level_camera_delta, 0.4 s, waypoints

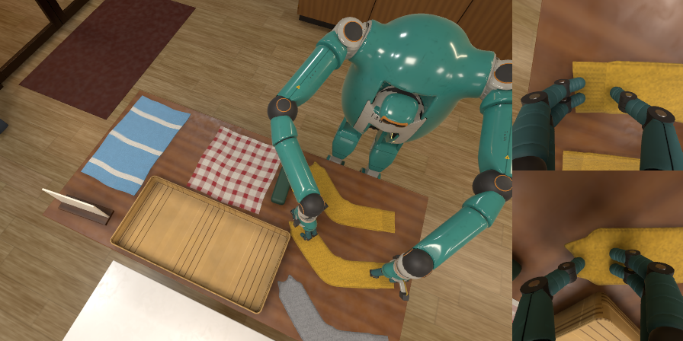R 162 1060 297, 1 100 0, 54 0 -84, 32, tips 0 -25 145, 12 23 146, -12 23 146. L 426 1054 130, 1 100 -2, -100 1 5, 32, tips 0 25 145, 12 -24 146, -12 -24 146. Base. Camera 1878, 0 90 44, 100 0 0

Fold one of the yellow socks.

R500504501501500500502t500500500i500502501m500502501 L499508499500500500501t500500500i500500500m500500500 B500500500
